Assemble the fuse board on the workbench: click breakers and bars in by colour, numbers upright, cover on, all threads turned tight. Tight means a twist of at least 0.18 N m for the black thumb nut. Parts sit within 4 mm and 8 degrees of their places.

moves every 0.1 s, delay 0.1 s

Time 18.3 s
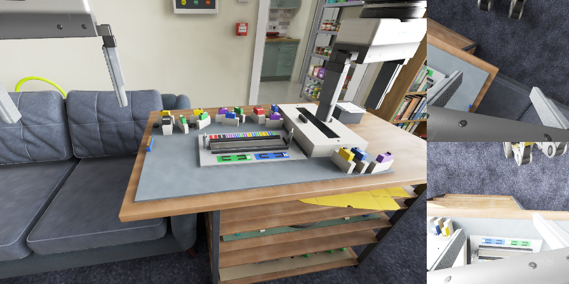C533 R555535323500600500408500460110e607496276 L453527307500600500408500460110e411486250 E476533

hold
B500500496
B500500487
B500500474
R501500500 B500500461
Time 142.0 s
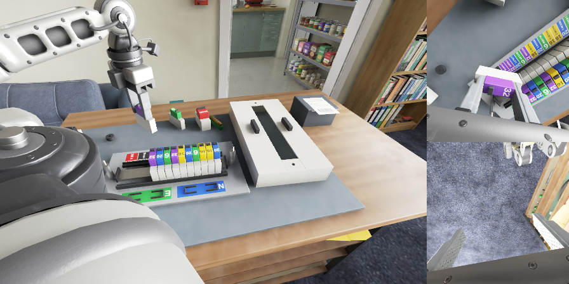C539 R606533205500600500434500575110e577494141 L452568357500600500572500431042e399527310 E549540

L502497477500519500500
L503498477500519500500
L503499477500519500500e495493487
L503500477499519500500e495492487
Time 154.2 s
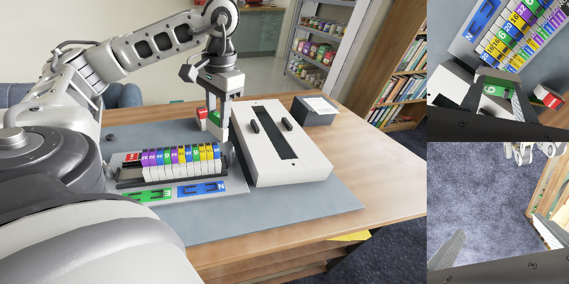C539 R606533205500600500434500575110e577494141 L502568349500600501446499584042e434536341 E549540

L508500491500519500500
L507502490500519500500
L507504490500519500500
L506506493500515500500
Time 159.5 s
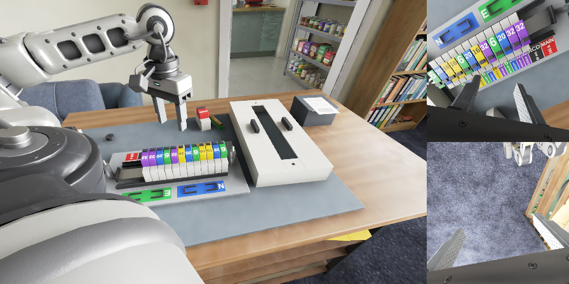C539 R606533205500600500434500575110e577494141 L471571350500600500413500549055e407529321 E549540

L475501505500481500500
L474503505500481501500
L474504506500480500500
L475503506500480500503
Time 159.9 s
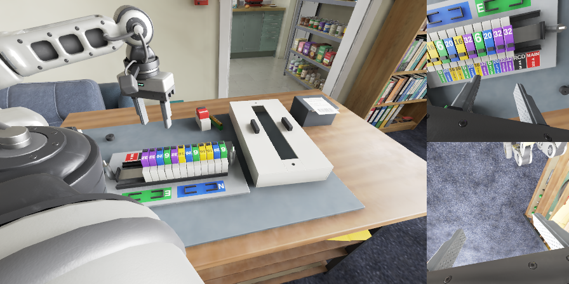C539 R606533205500600500434500575110e577494141 L462572352500600500403500526055e402527313 E549540

L475503505500481500500
L475504505500481500500
L474504505500480500500
L474504505500480500500
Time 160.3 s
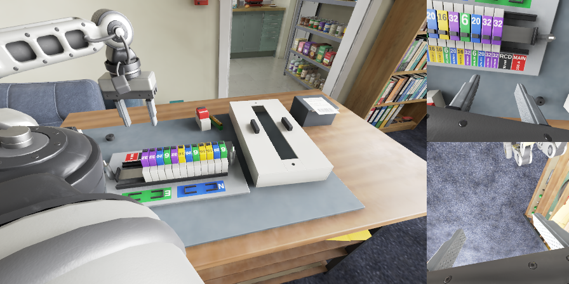C539 R606533205500600500434500575110e577494141 L449573354501600500400501493058e397525306 E549540

L475504505500481501500e495499488
L475504505500481501500e495500488
L475504505500481500500e496499489
L474503505500480500500e496499489
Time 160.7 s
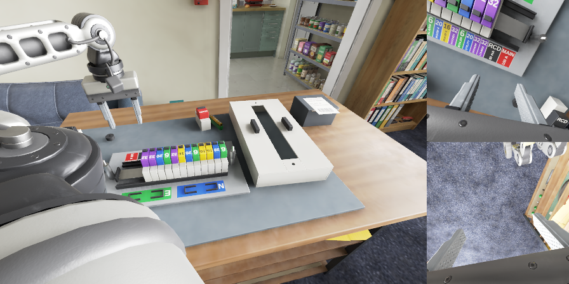C539 R606533205500600500434500575110e577494141 L439575356500600500407500464058e395524300 E549540

L475503506500480500500e496498489
L475504505500481500500
L475504505500481500500
L474504505500480500500
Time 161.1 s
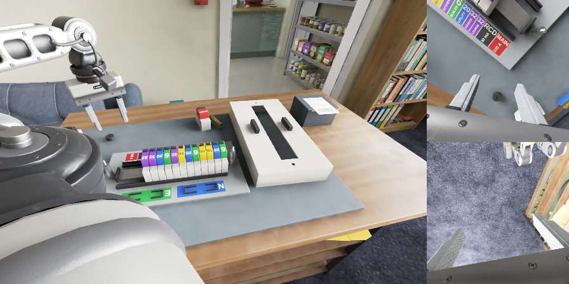C539 R606533205500600500434500575110e577494141 L428577358501600500421500439058e394523295 E549540

L474504505500480501500
L475504505500481501500
L475504506500481500500
L475504505500481500500e499503498
